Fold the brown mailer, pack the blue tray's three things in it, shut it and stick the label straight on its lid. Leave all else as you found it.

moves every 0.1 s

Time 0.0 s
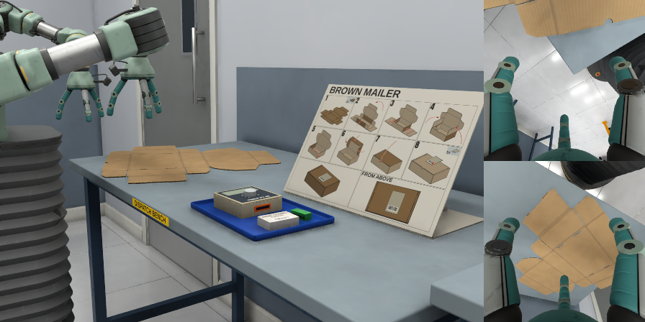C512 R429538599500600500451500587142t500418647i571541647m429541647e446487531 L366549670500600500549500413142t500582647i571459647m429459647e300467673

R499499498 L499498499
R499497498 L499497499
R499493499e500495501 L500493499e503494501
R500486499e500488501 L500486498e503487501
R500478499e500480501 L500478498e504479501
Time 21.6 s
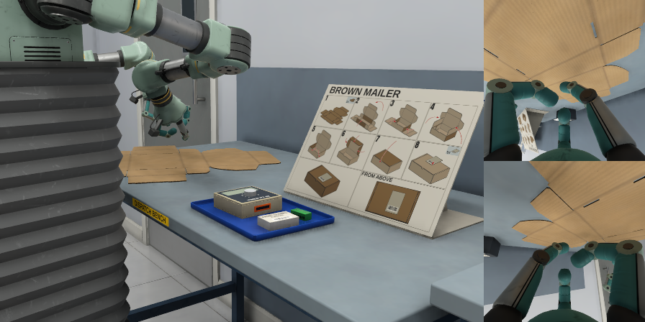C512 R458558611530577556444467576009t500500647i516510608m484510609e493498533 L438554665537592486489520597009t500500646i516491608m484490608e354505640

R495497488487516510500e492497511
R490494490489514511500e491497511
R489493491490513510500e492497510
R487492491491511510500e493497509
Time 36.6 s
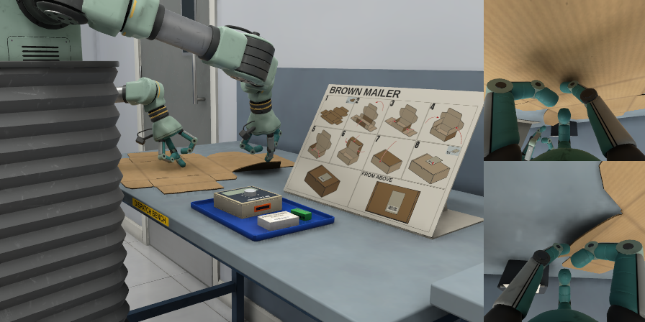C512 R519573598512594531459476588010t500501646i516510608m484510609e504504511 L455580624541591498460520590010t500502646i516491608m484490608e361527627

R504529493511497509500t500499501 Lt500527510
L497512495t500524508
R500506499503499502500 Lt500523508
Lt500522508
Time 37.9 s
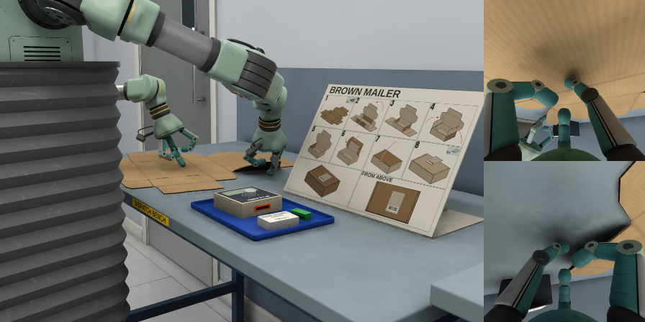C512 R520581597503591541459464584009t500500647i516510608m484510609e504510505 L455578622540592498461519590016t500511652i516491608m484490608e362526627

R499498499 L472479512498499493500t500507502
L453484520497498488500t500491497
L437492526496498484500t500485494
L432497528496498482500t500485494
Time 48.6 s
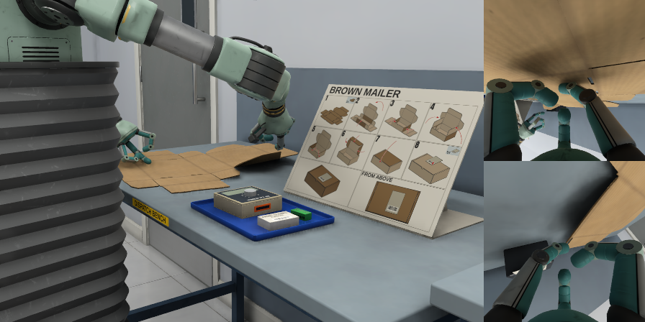C512 R528564603512574566468439573010t500500646i516510608m484510608e507510496 L426581637565575494465537586010t500498645i516491608m484490608e320523625

R514507512
hold
hold
hold
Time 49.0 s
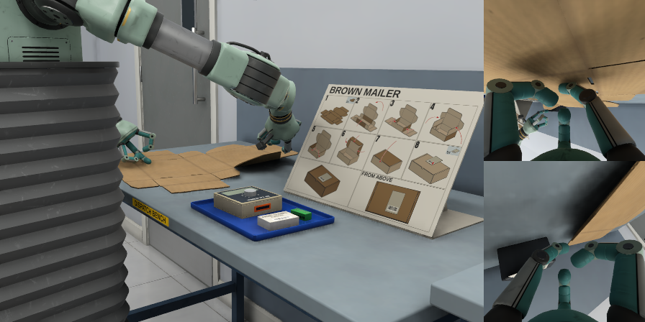C512 R532566606513570570467436570010t500500646i516510608m484510608e505512498 L426581637566575494465537586010t500498645i516491608m484490608e320523625

hold
R496509507 L496519499
R493517514 L496521500t500534512
R490522520 L495522500t500534512
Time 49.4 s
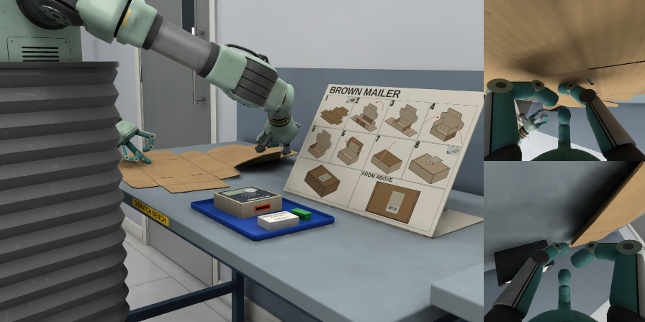C512 R530569608513570570467436570010t500500646i516510608m484510608e504513500 L426581638566575495465537586011t500496644i516491608m484490608e320523625

R489520523
R489518523
R489516523
R489515523 Lt500537513
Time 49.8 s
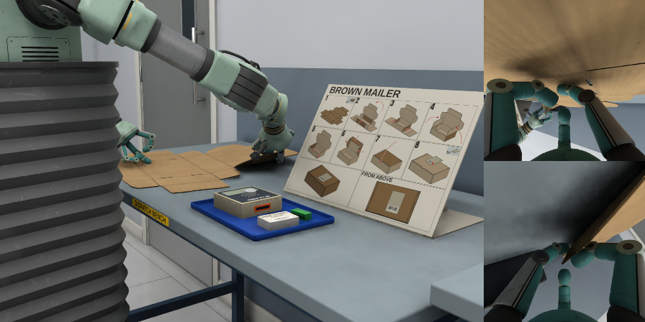C512 R527575615513570570467436570010t500500646i516510608m484510608e500516508 L426582638566575494465537586012t500495643i516491608m484490608e320524625

R490514523
R490514523
R490512522 Lt500538514
R491509519 Lt500539514
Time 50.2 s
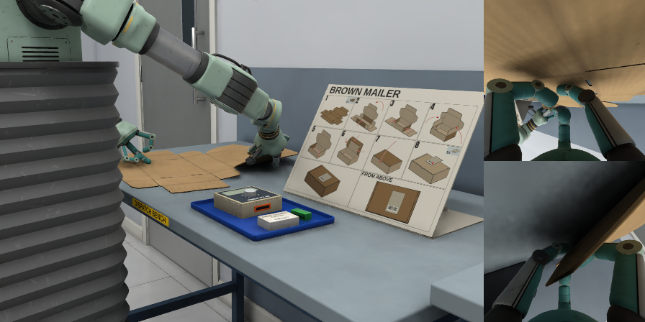C512 R524580622513570570467436570010t500500646i516510608m484510608e494518516 L426582638566575494465537586013t500494643i516491608m484490608e320524625

R492504515
R495498510501501499500 Lt500540514
R497492505503501499500
R497487502504500498500
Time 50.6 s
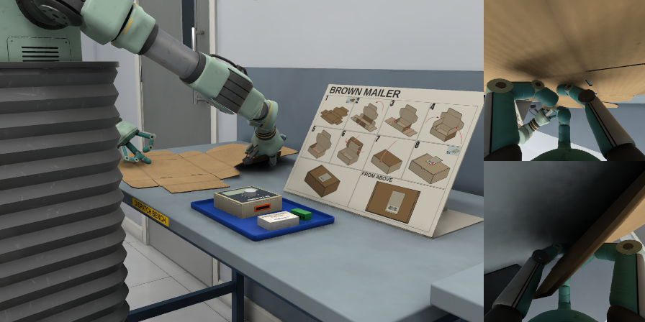C512 R523579625514569571467435569010t500500646i516510608m484510608e492518520 L426582638566575494465537586013t500494643i516491608m484490608e320524625

R497483499505499498500 Lt500541514
R495478498504497497500
R494475497504495495500
R492470496503494493500 Lt500542514
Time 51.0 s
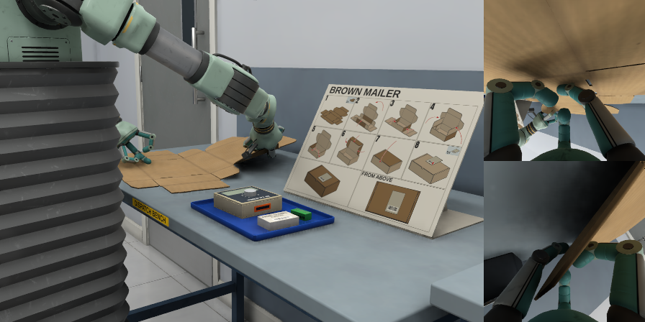C512 R521572624515565575462434565010t500500647i516510608m484510608e495518515 L426582638566575494465537586012t500494643i516491608m484490608e320524625

R489467496503493491500
R488465495502494490500e514491481
R487465495502494490500 Lt500543515
R490474497502496492500
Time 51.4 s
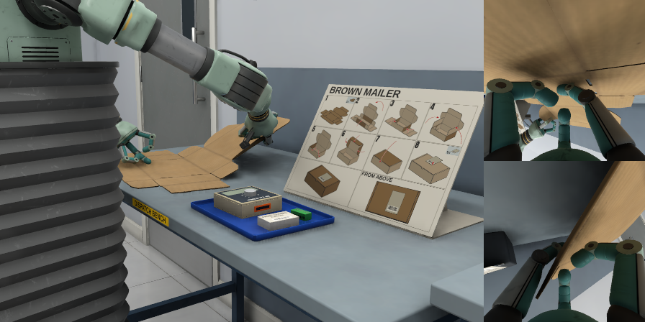C512 R518562623516561577451437560010t500500647i516510608m484510608e499516509 L426582638566575494465537586012t500495644i516491608m484490608e320524625

hold
Rt500501500 Lt500541513
Lt500540513
hold
Lt500539513
R499499500t500502499
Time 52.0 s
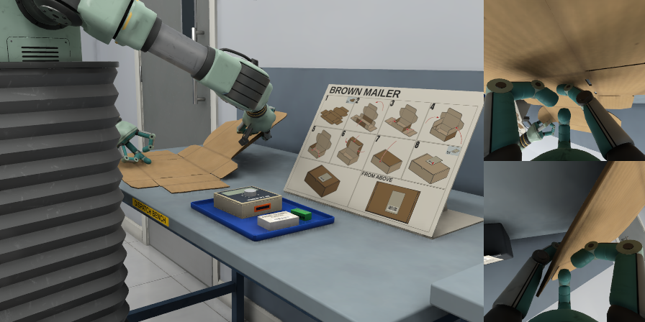C512 R517559622517560578449438559010t500499648i516510608m484510608e501515507 L426582638566575494465537586013t500494644i516491608m484490608e320524625

hold
R494492498499499499500 Lt500538513
R486478495499499497500t500503498
R477466491498499497500
R469459488497500500500 Lt500538513
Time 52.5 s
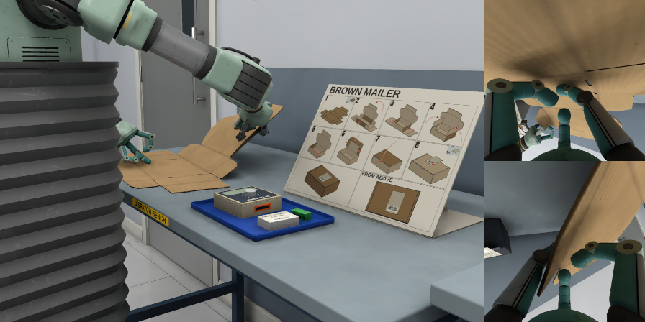C512 R514554621517560578447439559010t500500647i516510608m484510608e502514505 L426582638566575494465537586013t500494644i516491608m484490608e320524625

R464458485496501504500 Lt500537513
R459459483495502510500
R455461481496502514500
R451465479498501516500
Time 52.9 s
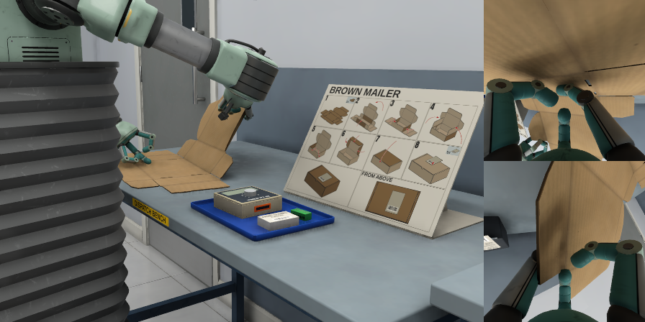C512 R502542616514565575453438563011t500498648i516510608m485510608e505510503 L426582638566575494465537586013t500493643i516491608m484490608e320524625

R447471477500500514500 Lt500537514
R442478475501499507500t500506497m498499501 Lt500537514
R440486474502499499500m499500500
R439492475502499492500 Lt500536513
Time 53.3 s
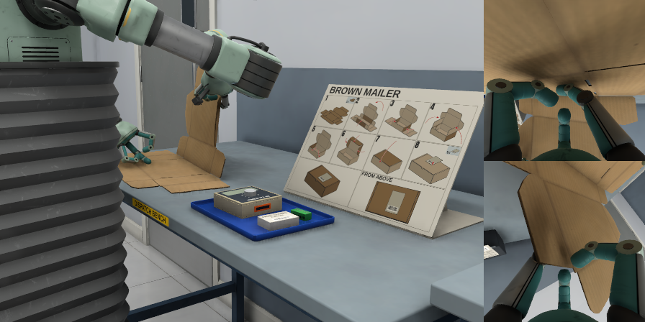C512 R484534608507565575459433562010t500501646i516510608m483510608e506509500 L426582638566575495465537586013t500493643i516491608m484490608e320524625

R440498476502500489500
R441503477501501487500
R445508478500501487500
R450513480500502489500t500501499
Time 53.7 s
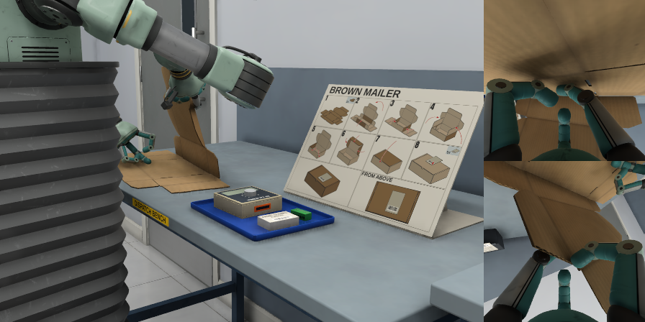C512 R466534600516563576451438561011t500502646i516510608m483510608e502515505 L426582638566575495465537586013t500493643i516491608m484490608e320524625

R455517482499502491500 Lt500537514
R458520484499502493500t500501499
R460521485498502494500 Lt500538514
R461522485498502495500t500501500
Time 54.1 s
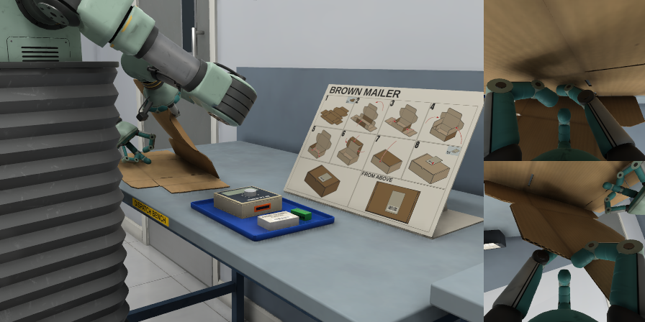C512 R452540594523562575447443563011t500501646i517510608m483510608e493525511 L426582638566575495465537586013t500494643i516491608m484490608e320524625

R468519488498502496500 Lt500538514
R479512492t500499500 Lt500539514
hold
R496502499
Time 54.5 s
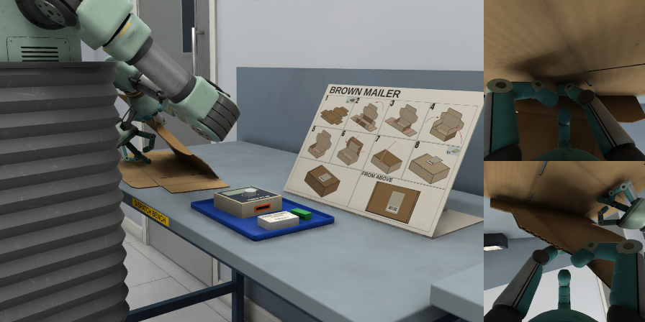C512 R445545591527562574446446564010t500500646i517509608m483510608e485532513 L426582638566575494465537586013t500494643i516491608m484490608e320524625

Lt500539514
Lt500540514
R500500501
Rt500500501
hold
R500500502 Lt500541514
R500501503
hold
